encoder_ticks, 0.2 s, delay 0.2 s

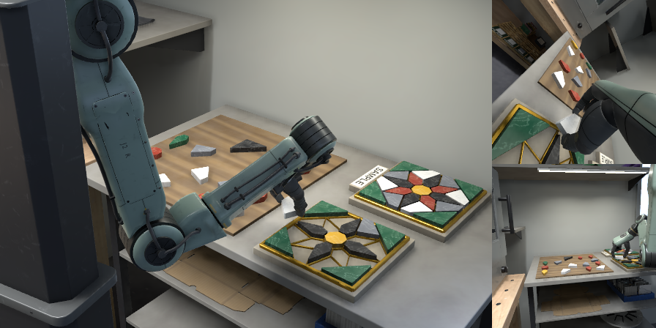R joints 37 4 115 42 -104 -94, 491 -145 75, 32 -14 -94, 41 91 1, 31, tips 20 21 149, 19 88 150, 8 54 75, -13 52 68. Torso joints 735. Base. Camera -633 -633 821, 78 41 -47, 47 -88 1
2474,2093,3353,2531,863,980,31,20,21,149,19,88,150,8,54,75,-13,52,68,735,0,0,2048

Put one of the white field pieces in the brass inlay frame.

2542,2085,3337,2543,833,909,16,20,32,147,21,78,148,8,53,76,-13,51,68,735,0,0,2048
